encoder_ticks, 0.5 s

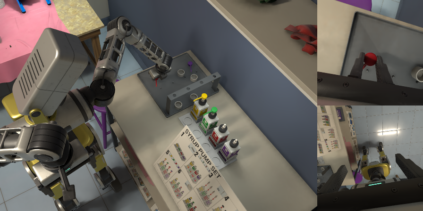R joints 161 4 -124 64 -19 107 -131, 340 -25 586, 0 0 -100, 0 -100 0, 110. L joints 72 136 -124 97 83 -56 139, -96 609 62, -33 3 -94, 9 100 0, 26. Torso joints 481. Base. Camera 642 -20 1302, -40 36 -84, 62 78 4
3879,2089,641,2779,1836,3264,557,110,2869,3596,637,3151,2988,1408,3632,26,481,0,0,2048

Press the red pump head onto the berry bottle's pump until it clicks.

3878,2089,641,2779,1837,3264,557,110,2772,3590,914,3282,3020,1254,3562,0,481,0,0,2048
